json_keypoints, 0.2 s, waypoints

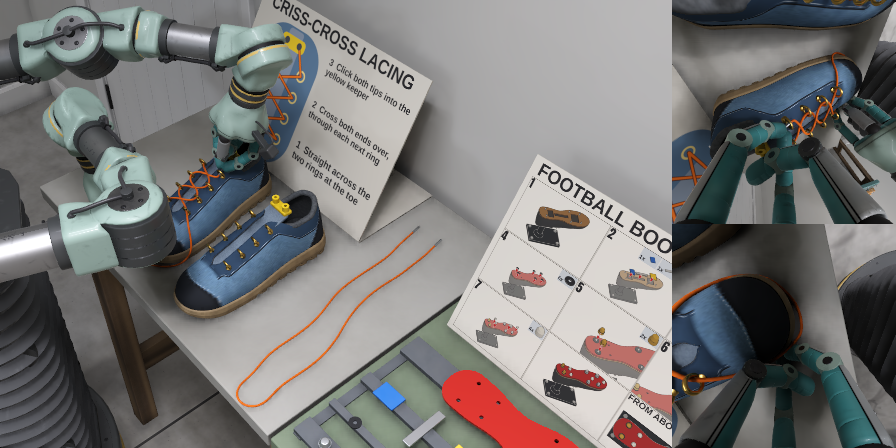R 411 24 19, 23 -12 -97, -86 44 -26, 11, tips 0 24 113, 7 4 146, -8 4 147. L 570 33 115, -30 13 -94, -66 -74 11, 11, tips 0 -29 102, 4 -3 145, -5 -3 145. Base. Camera 423 -1027 1000, 22 68 -70, 95 -31 0
{"right": {"points": [383.2, 37.8, 134.8, 424.6, 16.8, 23.1, 397.6, 30.5, 14.9], "thumb": [0.0, 24.3, 112.9], "index": [6.7, 4.3, 146.3], "middle": [-7.8, 4.3, 147.0]}, "left": {"points": [606.1, 18.1, 228.7, 559.7, 22.1, 117.0, 580.0, 44.8, 113.6], "thumb": [0.0, -28.7, 102.3], "index": [4.3, -3.1, 144.6], "middle": [-5.4, -2.6, 145.0]}, "base": [0.0, 0.0, 0.000]}

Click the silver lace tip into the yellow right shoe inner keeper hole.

{"right": {"points": [377.4, 26.5, 134.5, 418.9, 6.2, 22.7, 392.0, 19.4, 14.6], "thumb": [0.0, 24.2, 111.1], "index": [6.8, 3.6, 146.7], "middle": [-6.7, 3.6, 146.5]}, "left": {"points": [606.0, 17.1, 228.7, 557.3, 18.8, 117.4, 582.3, 46.5, 113.2], "thumb": [0.0, -28.6, 101.8], "index": [-8.6, 2.1, 136.2], "middle": [12.8, -2.4, 134.6]}, "base": [-0.3, 0.4, 0.000]}
